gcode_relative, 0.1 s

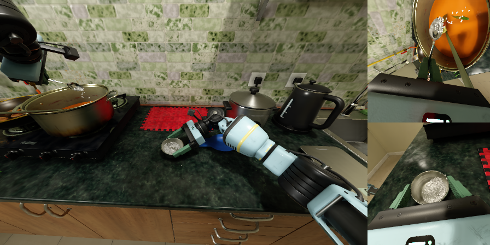R 575 62 41, -30 84 -46, 94 33 -1, 91. L 578 443 308, 51 57 -64, -73 -11 -68, 7. Camera 219 4 415, 81 3 -58, 4 -100 0

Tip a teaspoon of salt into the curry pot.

T1 G91 G1 X0.0 Y0.0 Z0.0 A0.0 B0.0 C0.0 S84.7
T2 G91 G1 X1.6 Y-1.2 Z2.3 A3.3 B-0.2 C-2.2 S4.1
